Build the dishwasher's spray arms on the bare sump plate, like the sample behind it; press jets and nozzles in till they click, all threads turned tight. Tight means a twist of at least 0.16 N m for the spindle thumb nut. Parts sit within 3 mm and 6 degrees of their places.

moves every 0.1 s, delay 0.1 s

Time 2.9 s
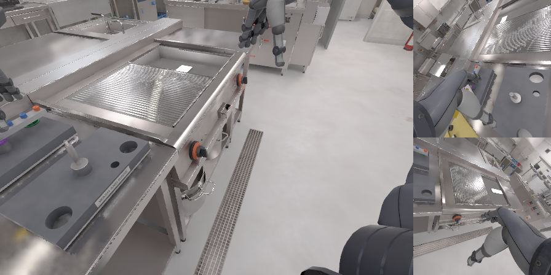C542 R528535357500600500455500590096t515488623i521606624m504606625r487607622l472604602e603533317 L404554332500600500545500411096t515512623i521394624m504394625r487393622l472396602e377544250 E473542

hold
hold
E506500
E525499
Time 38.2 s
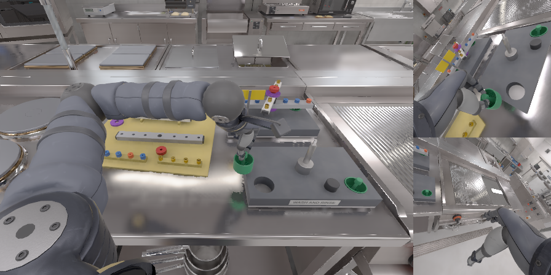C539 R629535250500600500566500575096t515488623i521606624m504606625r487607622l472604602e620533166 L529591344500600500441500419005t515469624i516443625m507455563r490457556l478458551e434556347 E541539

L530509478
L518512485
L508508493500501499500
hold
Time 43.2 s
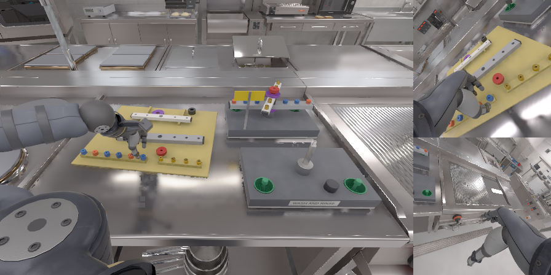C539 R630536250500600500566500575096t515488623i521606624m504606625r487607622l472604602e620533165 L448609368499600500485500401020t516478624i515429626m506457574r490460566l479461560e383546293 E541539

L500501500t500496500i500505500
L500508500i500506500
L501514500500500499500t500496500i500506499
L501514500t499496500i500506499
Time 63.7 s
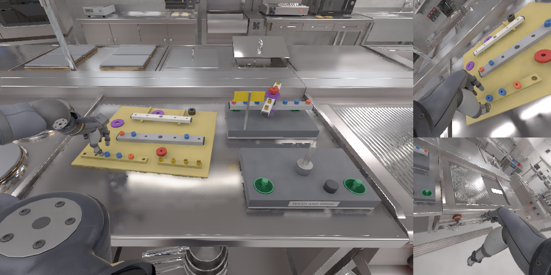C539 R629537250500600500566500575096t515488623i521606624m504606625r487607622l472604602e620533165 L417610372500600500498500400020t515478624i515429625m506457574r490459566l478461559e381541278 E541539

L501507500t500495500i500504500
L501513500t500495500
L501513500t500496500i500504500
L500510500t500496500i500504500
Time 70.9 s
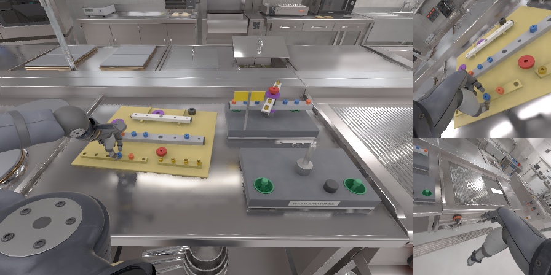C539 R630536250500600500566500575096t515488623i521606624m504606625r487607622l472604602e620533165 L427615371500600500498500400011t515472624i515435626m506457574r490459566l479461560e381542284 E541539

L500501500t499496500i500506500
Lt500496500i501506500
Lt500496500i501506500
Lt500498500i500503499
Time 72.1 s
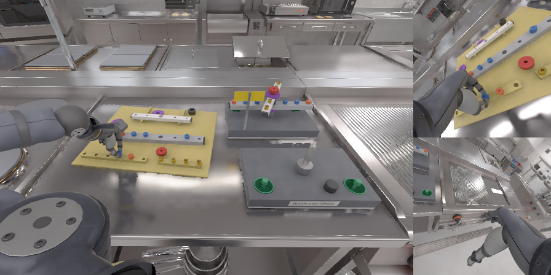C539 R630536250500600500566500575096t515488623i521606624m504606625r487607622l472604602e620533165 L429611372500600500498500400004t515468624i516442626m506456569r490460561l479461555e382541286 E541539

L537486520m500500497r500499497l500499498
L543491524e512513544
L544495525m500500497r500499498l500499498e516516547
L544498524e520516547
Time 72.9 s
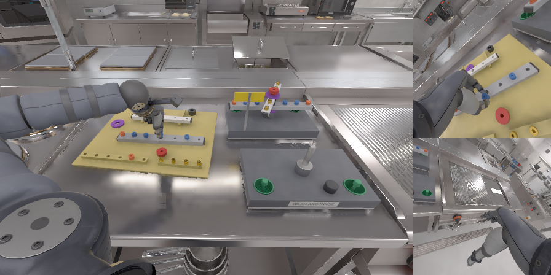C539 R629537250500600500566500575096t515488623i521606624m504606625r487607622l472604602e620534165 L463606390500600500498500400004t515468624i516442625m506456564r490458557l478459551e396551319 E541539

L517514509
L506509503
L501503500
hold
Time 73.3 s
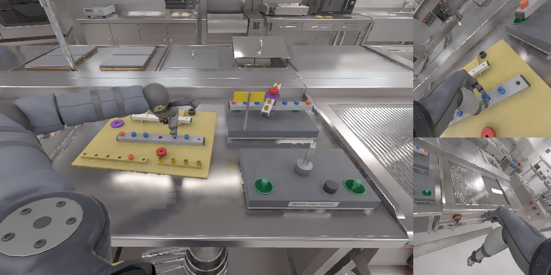C539 R629537250500600500566500575096t515488623i521606624m504606625r487607622l472604602e620534165 L472611395500600500498500400004t515468624i516442625m506455562r490458556l478458551e402554327 E541539

hold
hold
hold
hold
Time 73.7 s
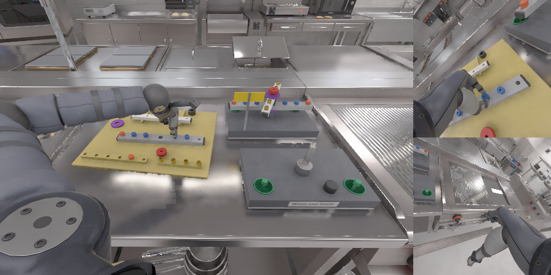C539 R629537250500600500566500575096t515488623i521606624m504606625r487607622l472604602e620534165 L472611395500600500498500400004t515468624i516442625m506455562r490458556l478458551e402554327 E541539

L499500499t502487497r499499500
L499501500
L499502500t502487496i501513495
L500504500
L500505500
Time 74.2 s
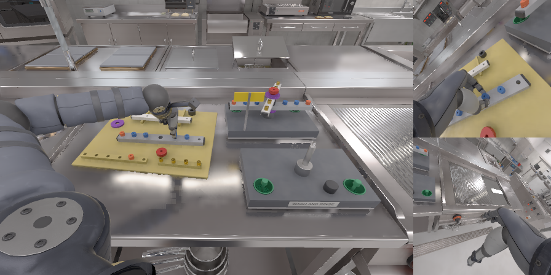C539 R629537250500600500566500575096t515488623i521606624m504606625r487607622l472604602e620534165 L471612395500600500498500400004t516468624i516442625m506455562r490457556l478458551e402554327 E541539

L500505500
L500505500
L500505500
L500504500
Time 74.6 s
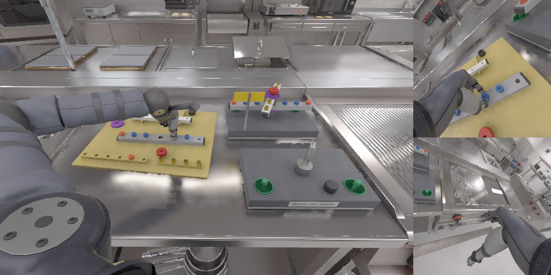C539 R629537250500600500566500575096t515488623i521606624m504606625r487607622l472604602e620534165 L471614395500600500498500400004t516468624i516442625m506455562r490457556l478458551e402554327 E541539

L500505500
hold
L500501501500500500500
L500501500
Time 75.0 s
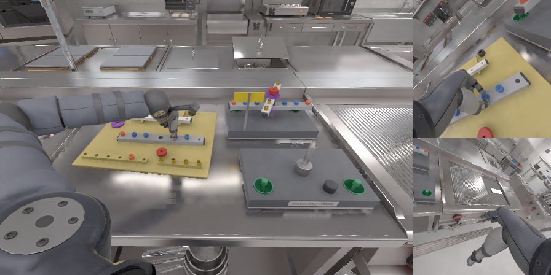C539 R629537250500600500566500575096t515488623i521606624m504606625r487607622l472604602e620534165 L471614395500600501498501400004t516468624i516443625m506455562r490457556l478458551e402554328 E541539

hold
L499501500
hold
hold
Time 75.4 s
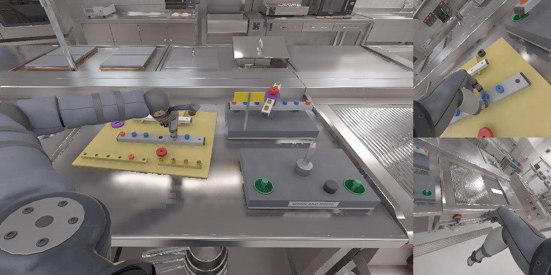C539 R630537250500600500566500575096t515488623i521606624m504606625r487607622l472604602e620534165 L471614395500600501498501400004t516468624i516443625m506455562r490457556l478458551e402554327 E541539

L500500499499500500500t501489497i502510497
Lt500495499i500504499
L500499500t500501500i500499500
L500497500t500502500i500499500
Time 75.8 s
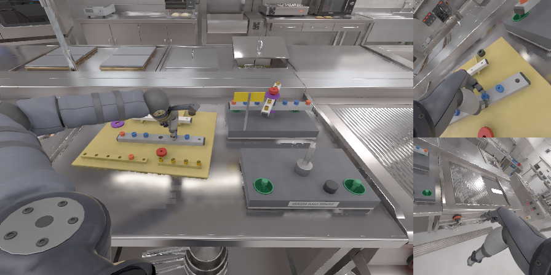C539 R630537250500600500566500575096t515488623i521606624m504606625r487607622l472604602e620534165 L471614394500600500498500400005t516468624i516442626m506455562r490457556l478458551e402554327 E541539

L499491500t500503500i500498500
L497485498t500504500i499497500
L486484490500501500500t500509500i499489500m500501504r500502503l500501503
L474486480500503500500t500506500r500503504
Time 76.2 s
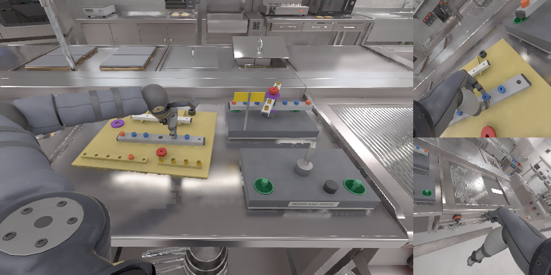C539 R629537250500600500566500575096t515488623i521606624m504606625r487607622l472604602e620534165 L471610394500600500498500400009t516471624i516439626m506455562r490457556l478458551e401554326 E541539

L466490475500504500500m500501508r500502507l501502506
L464494473500505500500t499500500m500500505l501501504
L464498473500505500500m500500503r500500504l500500503
L464500473500504500500m500500502l500500502e479488454
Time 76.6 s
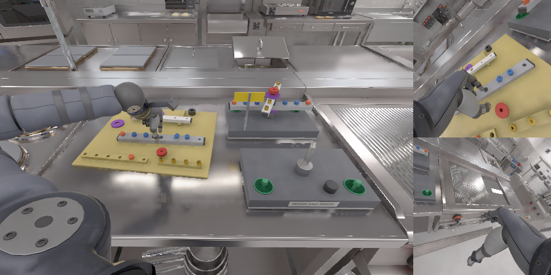C539 R630537250500600500566500575096t515488623i521606624m504606625r487607622l472604602e620534165 L455606383500600501491501400020t515477624i515429626m506456570r490460563l478461557e388546306 E541539

L464502473499504500500m500500502r500500502e482490453
L467504475499504500500m500500502e487490458
L476508482m500500502l501500501
L486511490500501500500m500500502
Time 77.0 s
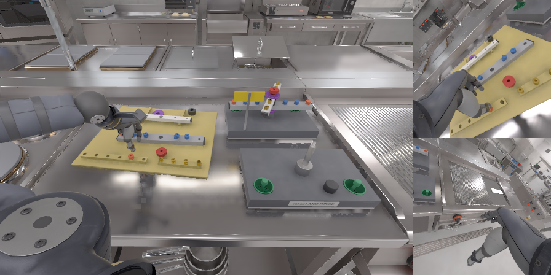C539 R629537250500600500566500575096t515488623i521606624m504606625r487607622l472604602e620534165 L442607373500600500486500401019t515477624i515429626m506457572r490460565l478461558e383543291 E541539

L493509496m500500502l501500501
hold
hold
hold
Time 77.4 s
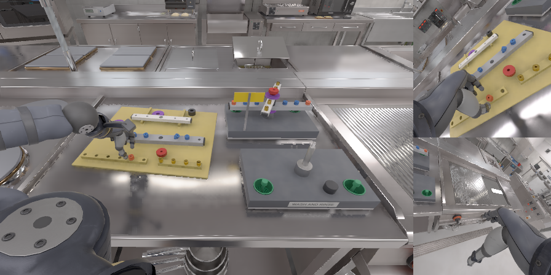C539 R629537250500600500566500575096t515488623i521606624m504606625r487607622l472604602e620534165 L438610370500600500485500401019t515477624i515429626m507457574r490460566l479461559e382542287 E541539

Re500503502 L501507500t500496500i500506500e500506501
L501514500t500495500i500507500e500507502
L501514500t500495500i500507500
L500510500t500496500i501507500
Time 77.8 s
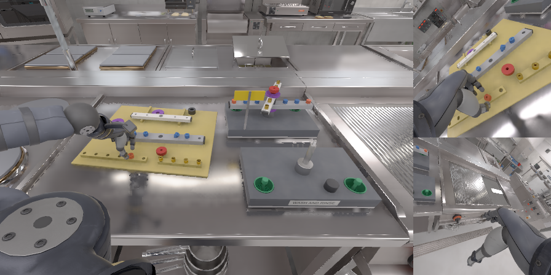C539 R630536250500600500567500575096t515488623i521606624m504606625r487607622l472604602e620533166 L438612370500600500485500401014t515474624i515433626m507457574r490460566l479461559e382542288 E541539

Lt500496500i501507500
Lt500496500i501507500
Lt500496500i501507500
Lt500499500i500503499
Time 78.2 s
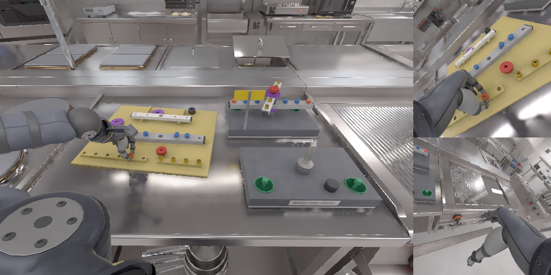C539 R630535250500600500566500575096t515488623i521606624m504606625r487607622l472604602e620533166 L438614370500600500485500401006t515470624i516441626m507457574r490460566l479461559e382542288 E541539

Lt500495498i501507497m500500499
Lt501491497i502511496m500500497r500500497l500500498
Lt501488496i502513495
Lm500500497r500500497l501500497
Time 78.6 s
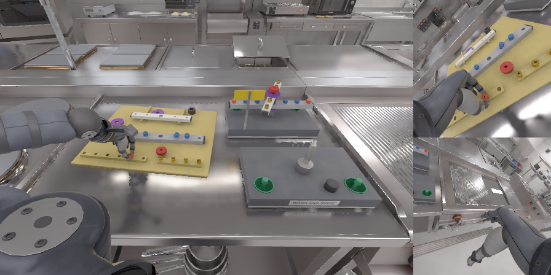C539 R630536250500600500566500575096t515488623i521606624m504606625r487607622l472604602e620533165 L438614370500600500485500401004t515469624i516442626m507457573r490460565l479461559e382542288 E541539

L500497499t501489497m500500497r500500497
L501493500m500500497l501499498
L506487502m500500497r500500497l500500498
L515482506
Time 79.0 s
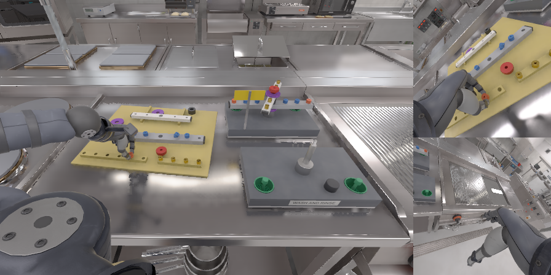C539 R630536250500600500566500575096t515488623i521606624m504606625r487607622l472604602e620533165 L438613370500600500485500401004t515468624i516443626m507456569r490460561l479460556e382542288 E541539

L528483512i502512496m500500497r500499497l500500498
L540486517
L545489519m500500497r500499498l500499498
L546492519
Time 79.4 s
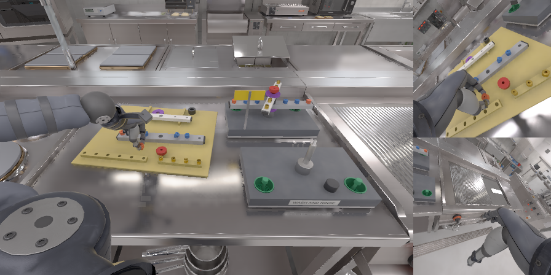C539 R629536250500600500566500575096t515488623i521606624m504606625r487607622l472604602e620533166 L452605376500600500485500401004t515468624i516443626m507456566r490459558l479460553e387545304 E541539

L546494519m500499498r500499498l500499498
L546496519
L546498519
L547500519m500499499r500498499l500499500
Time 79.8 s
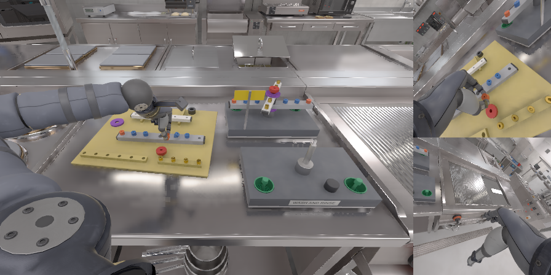C539 R629535250500600500566500575096t515488623i521606624m504606625r487607622l472604602e620533166 L470603383500600500485500401004t515468624i516443626m507455564r490458556l478459551e396550319 E541539

L546504519
L542509517e535512531
L528515511
L514517506
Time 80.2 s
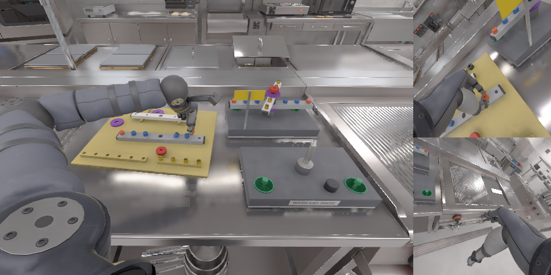C539 R629536250500600500566500575096t515488623i521606624m504606625r487607622l472604602e620533165 L490605391500600499485499401005t515468624i516443626m507454563r490457556l478458551e411557335 E541539

L505512501
hold
hold
hold
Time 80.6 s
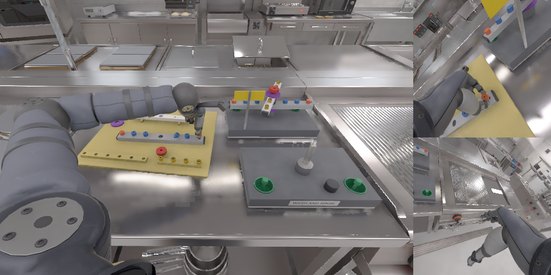C539 R630536250500600500566500575096t515488623i521606624m504606625r487607622l472604602e620533165 L494610393500600500485500401005t515468624i516443626m507454563r490456556l478458551e415559338 E541539

L500500500
hold
hold
L500501501t502488496i502513495
Lt502487496
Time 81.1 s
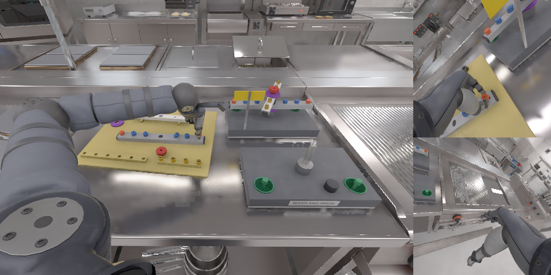C539 R630536250500600500566500575096t515488623i521606624m504606625r487607622l472604602e620533165 L494610393500600500485500401005t515468624i516443626m507454563r490456556l478458551e415559337 E541539

L500502501
L499504501
L499505500
L500505500
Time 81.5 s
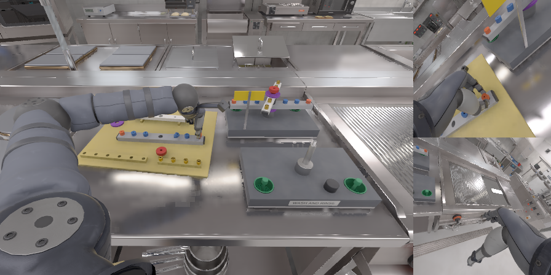C539 R629536250500600500566500575096t515488623i521606624m504606625r487607622l472604602e620533165 L494611393500600500485500401005t515468624i516443626m507454563r490456556l478458551e415559338 E541539

L500505500
L500505500
L500504500
L500506500
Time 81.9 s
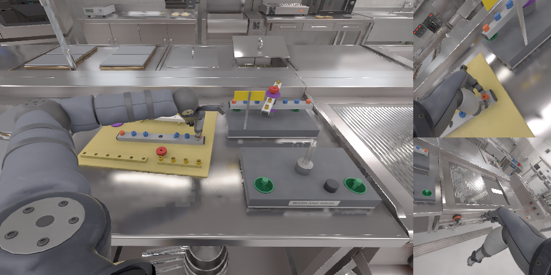C539 R629536250500600500566500575096t515488623i521606624m504606625r487607622l472604602e620533166 L494613393500600500485500401005t515469624i516443625m507454563r490456556l478458551e415560338 E541539

hold
L500501501500500500500
L500501500499500500500
hold
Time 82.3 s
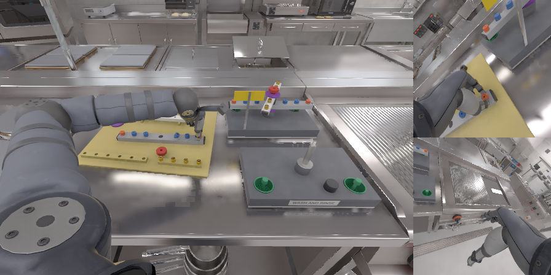C539 R629536250500600500566500575096t515488623i521606624m504606625r487607622l472604602e620533166 L494613394500600501485501401005t515469624i516443625m507454563r490456556l478458551e415560338 E541539

L499501500
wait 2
Lt501490497i501510497
L500500499t501496499i501504499
L500499499t500501500i500499500
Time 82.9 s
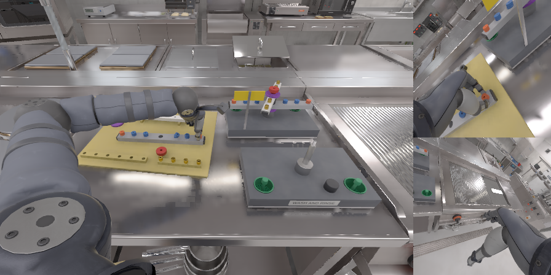C539 R630536250500600500566500575096t515488623i521606624m504606625r487607622l472604602e620533166 L494613393500600500485500401005t515469624i516443625m507454563r490456556l478458551e415560338 E541539

L500498500t500502500i500498500
L500493500t500503500i500497500
L499488500t500504500i499496500
L499484499t500507500i499490499m500500503r500501502l500500502
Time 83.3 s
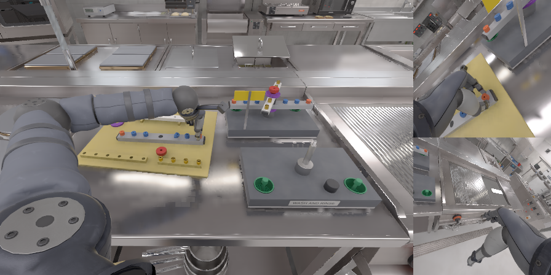C539 R629536250500600500566500575096t515488623i521606624m504606625r487607622l472604602e620533165 L494612393500600500485500401009t515471624i516441626m507454563r490456556l478458551e415559337 E541539

L499482497t500504500m500502506r500502506l501502505
L499489498i500494500m500502508r500502504l501503505
Lm499500504r500502506l501502505
L500499500m499499504r500501505l500500503
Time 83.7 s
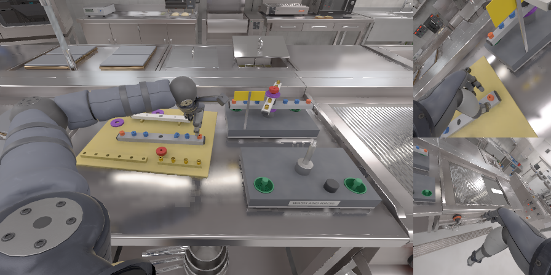C539 R629536250500600500566500575096t515488623i521606624m504606625r487607622l472604602e620533166 L494605392500600500485500401018t515476624i515431625m507456569r490458560l478460555e414558337 E541539

Lm500500502l500500502
L500500500i500499500m500500502r500500501l500500501
Lt515492500i500489500m500501506r500500501
Lt539476493i500467497m498492531r500503514l501502505
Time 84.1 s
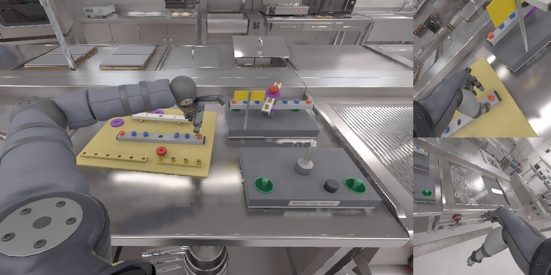C539 R629536250500600500566500575096t515488623i521606624m504606625r487607622l472604602e620533165 L494605392500600500485500401018t515476624i515430626m506456572r490460565l478461558e414558337 E541539

Lt549456478i507442483m497451552r496479547l497494529
Lt535443462i508442473m498405532r493427550l488459545
Lt503442456i508467481m500407500r492397515l478423523
Lt489463471i506488490r496420485l485425495
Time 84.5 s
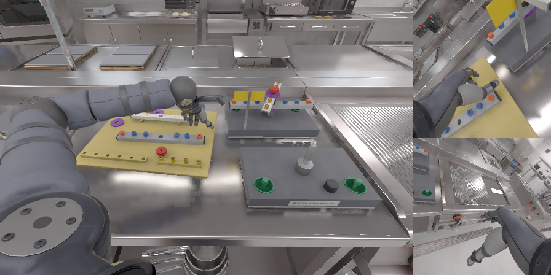C539 R629536250500600500566500575096t515488623i521606624m504606625r487607622l472604602e620533165 L494605392500600500485500401034t571424596i522366606m503385626r485415622l468441601e414558337 E541539

Lt489483486i504494494r500474487l495461486
Lt495498500i499506506m500499500r501498497l499492494
Lt498513509i491536523m499535516r501520511l500508506
Lt490528513i491569528m500585505r504568509l507540514
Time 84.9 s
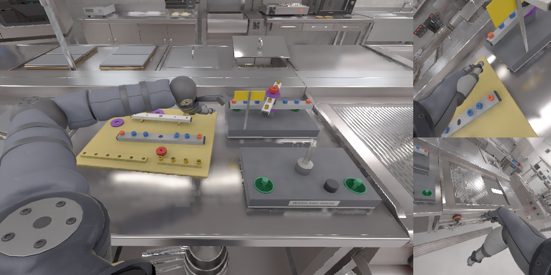C539 R630536250500600500566500575096t515488623i521606624m504606625r487607622l472604602e620533165 L494605392500600500485500401027t559398575i526360601m504353609r483364606l459382591e414558337 E541539

Lt479540508i495577514m502592469r506591476l516571493
Lt469542496i499552502m503560453r506569451l516566465
Lt477529494i500523497r503527458l505536460
Lt487516497
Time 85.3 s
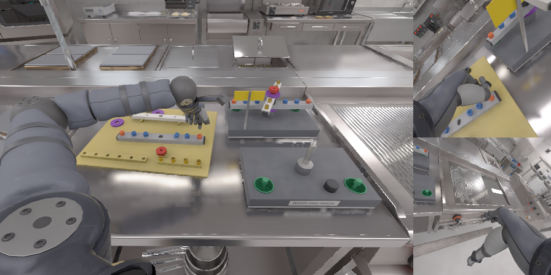C539 R630536250500600500566500575096t515488623i521606624m504606625r487607622l472604602e620533165 L494605392500600500485500401000t531444585i517444627m506455584r490459578l473460576e414558337 E541539

Lt495504498i500503499m500501494r500501494
L500501500t498502499i501504499r500500495l501499496
L500507500t498502499i501504499m500500497
L500514500t498502499l500500497
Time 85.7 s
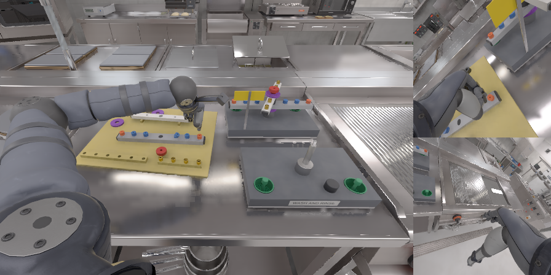C539 R629536250500600500566500575096t515488623i521606624m504606625r487607622l472604602e620533165 L494606392500600500485500401000t523454581i517449625m506456575r490460567l478461561e414559337 E541539

L500515500i500502499
L499514499t499501499
L498514497
L497518496i499498501
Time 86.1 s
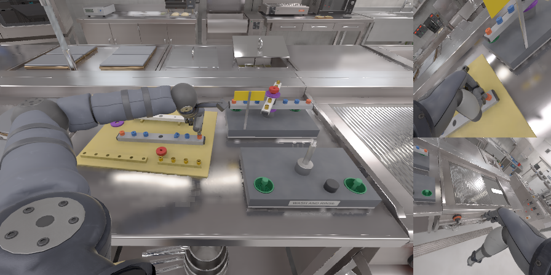C539 R629536250500600500566500575096t515488623i521606624m504606625r487607622l472604602e620533166 L494610393501600501485501401000t521456580i517453624m506456575r490460566l477462559e414559337 E541539

L497522496498501502500i499497501
L497523496i500498501
L497523497i500498500
L497522498i500498501
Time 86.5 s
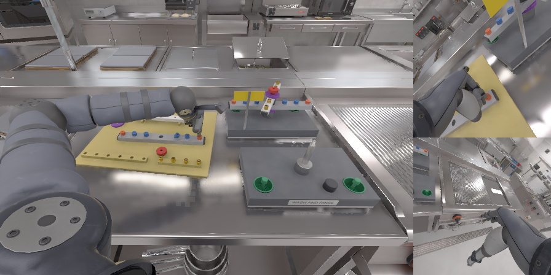C539 R630536250500600500566500575096t515488623i521606624m504606625r487607622l472604602e620533167 L494611393502600503485503401000t521456580i517453624m506456575r490460566l477462559e414559338 E541539

L499513498
L500504499
L500496501
L498490501i499499500
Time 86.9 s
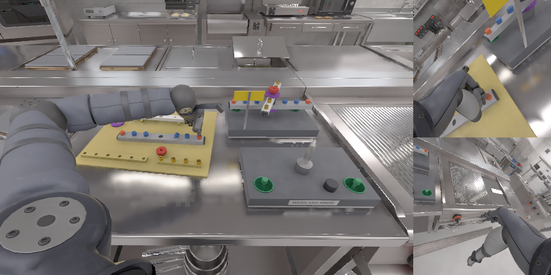C539 R630536250500600500566500575096t515488623i521606624m504606625r487607622l472604602e620533166 L494610393501600501484501401000t521456580i517452624m506456575r490460566l477462559e414559337 E541539

L488487501
L477490501
L474500501i500501500
L478509501
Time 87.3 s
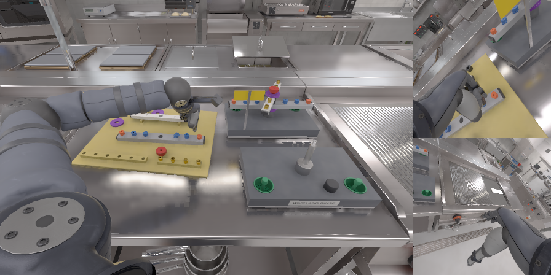C539 R629536250500600500566500575096t515488623i521606624m504606625r487607622l472604602e620533166 L488606393500600500484500401000t521456580i517452625m506456575r490460566l477462559e410557334 E541539

L487514501i500501500
L496515499
L499514498
L499518496
